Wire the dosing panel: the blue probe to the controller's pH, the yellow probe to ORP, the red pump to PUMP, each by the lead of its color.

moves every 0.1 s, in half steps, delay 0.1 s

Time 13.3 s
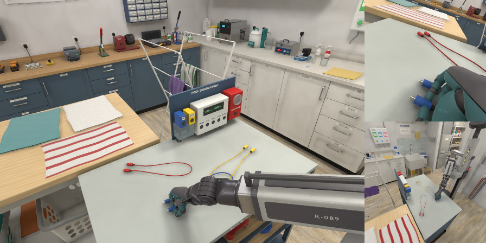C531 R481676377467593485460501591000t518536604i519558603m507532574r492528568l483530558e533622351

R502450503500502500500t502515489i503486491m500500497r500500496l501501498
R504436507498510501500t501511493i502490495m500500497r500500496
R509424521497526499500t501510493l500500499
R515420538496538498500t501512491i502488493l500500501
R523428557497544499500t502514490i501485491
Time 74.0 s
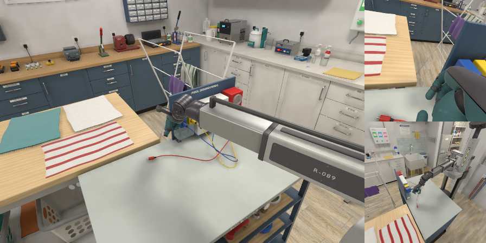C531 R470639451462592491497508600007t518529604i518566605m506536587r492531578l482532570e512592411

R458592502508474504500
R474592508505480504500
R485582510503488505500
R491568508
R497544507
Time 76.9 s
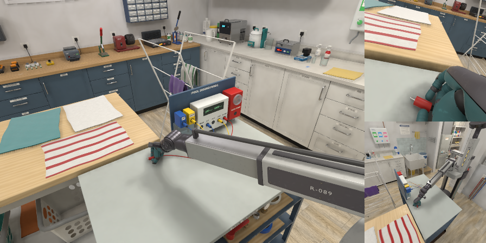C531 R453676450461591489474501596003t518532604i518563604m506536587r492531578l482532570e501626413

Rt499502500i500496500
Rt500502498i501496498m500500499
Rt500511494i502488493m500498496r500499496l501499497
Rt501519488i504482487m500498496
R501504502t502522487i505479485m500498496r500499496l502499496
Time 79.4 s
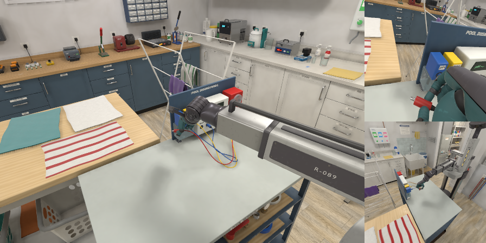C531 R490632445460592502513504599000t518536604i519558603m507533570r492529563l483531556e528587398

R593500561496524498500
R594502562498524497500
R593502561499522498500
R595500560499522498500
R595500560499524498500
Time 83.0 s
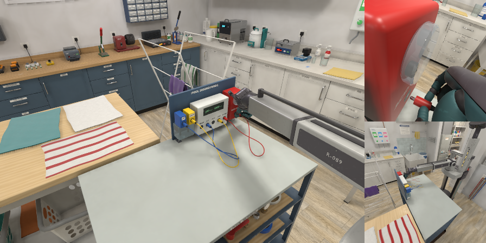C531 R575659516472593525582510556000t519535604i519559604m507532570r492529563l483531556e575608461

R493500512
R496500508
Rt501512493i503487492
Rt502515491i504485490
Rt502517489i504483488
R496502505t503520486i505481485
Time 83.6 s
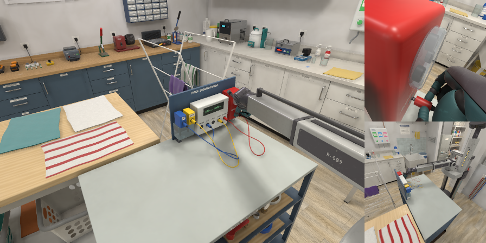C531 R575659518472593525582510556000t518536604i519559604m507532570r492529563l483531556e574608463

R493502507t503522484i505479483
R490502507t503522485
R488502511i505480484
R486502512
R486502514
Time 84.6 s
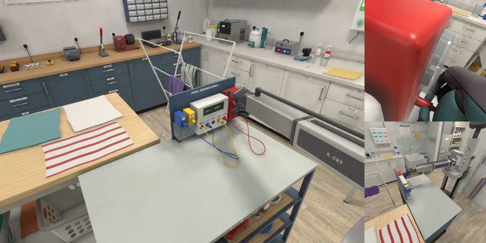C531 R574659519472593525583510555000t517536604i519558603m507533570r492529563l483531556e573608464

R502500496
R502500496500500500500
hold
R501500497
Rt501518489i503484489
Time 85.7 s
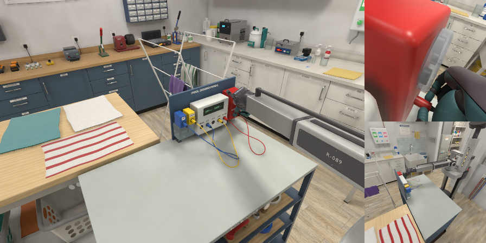C531 R574659519472593525582510556000t518534605i519560604m507533570r492529564l483531556e573608464

R500500500t500496500i499504500
Rt500496499
R502498499t500499499i500502501m500500504r499500503l500499504
R507490488t500501500m500501505l500500509
R515478476t499501500i500500501m500502511r499501509l500500507
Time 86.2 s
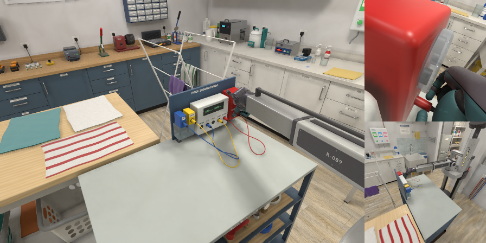C531 R574659519472593525582510556004t519529604i518564604m507533571r493529565l483531557e573608464

R527466461r499501506l500500506
R533456449t499499499i499502500m500503506l500502507
R540446437501502497500t500495500i499505500m499502504r500501503
R546442429503504493500t499492501i499508501r500501503
R547440423504504492500t499490502i499510500m500501503r500501503
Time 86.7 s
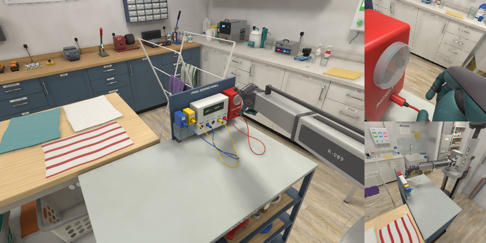C531 R581648507473593526583509555007t518529604i518567605m507536582r492530574l482531567e580599452

R547442423503502493500t498489503i498511502r499501502l500501502
R545446427503502493500m500500502
R542452434504504495500t499496501i499504501m500500503r500500501l500500502
R535462444502502496500m500500502
R526472459502502496500m500500501
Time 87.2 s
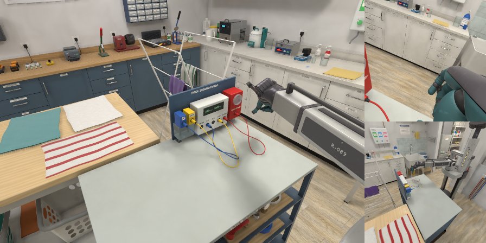C531 R594633487479593530585502553027t516516607i516580607m506536586r491531578l481532570e589588429

R513484480
R504496495499500498500
hold
hold
hold
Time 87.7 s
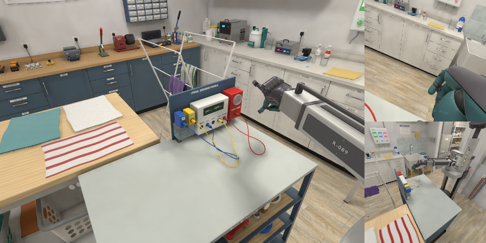C531 R597629481481593531585500553027t516516607i516580607m506536587r492531578l481532571e591585423

hold
hold
hold
hold
hold
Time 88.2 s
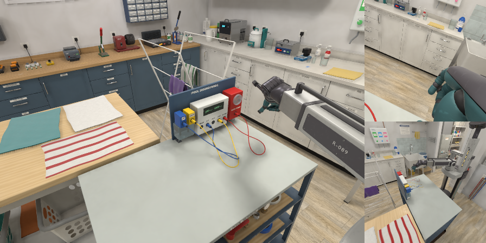C531 R597629481481593531585500553027t516516607i516580607m506536587r492531578l481532571e591585423

hold
hold
hold
hold
hold
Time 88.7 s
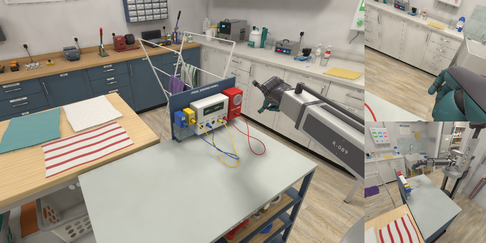C531 R597629481481593531585500553027t516516607i516580607m506536587r492531578l481532571e591585423

done
